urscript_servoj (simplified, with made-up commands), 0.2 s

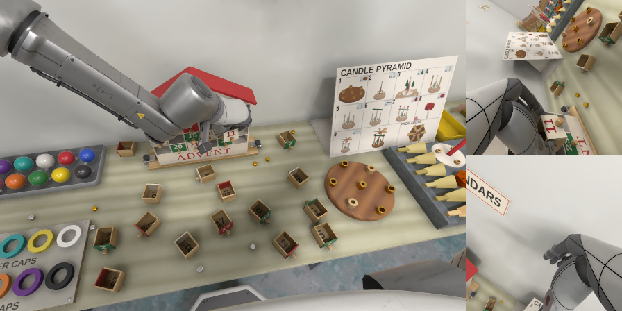R joints 84 76 -31 91 -98 103 -148, 580 -326 580, 0 0 -100, 100 0 0, 104, tips 9 -10 133, 25 112 135, 7 113 135, -11 113 131. L joints 108 32 -124 117 14 -31 76, 559 -87 193, 41 9 -91, -19 98 1, 25, tips 14 -22 134, 16 -77 135, 7 -48 67, -11 -46 60. Torso joints 749. Base. Camera 129 -16 659, 59 -11 -80, -18 -98 0
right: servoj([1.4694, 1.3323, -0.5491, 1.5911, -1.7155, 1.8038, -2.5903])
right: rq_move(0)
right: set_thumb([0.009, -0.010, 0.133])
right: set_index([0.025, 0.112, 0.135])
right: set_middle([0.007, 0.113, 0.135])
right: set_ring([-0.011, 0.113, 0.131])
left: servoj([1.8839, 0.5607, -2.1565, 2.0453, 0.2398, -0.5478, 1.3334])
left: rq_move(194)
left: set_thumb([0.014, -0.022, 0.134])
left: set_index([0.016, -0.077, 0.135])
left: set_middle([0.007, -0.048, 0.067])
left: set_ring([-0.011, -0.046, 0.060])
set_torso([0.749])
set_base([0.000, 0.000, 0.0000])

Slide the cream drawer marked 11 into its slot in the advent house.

left: servoj([1.8852, 0.5615, -2.1547, 2.0399, 0.2357, -0.5418, 1.3264])
left: rq_move(231)
left: set_thumb([0.013, -0.036, 0.132])
left: set_index([0.018, -0.063, 0.132])
left: set_middle([0.007, -0.048, 0.068])
left: set_ring([-0.011, -0.046, 0.061])
set_base([0.000, 0.000, 0.0003])
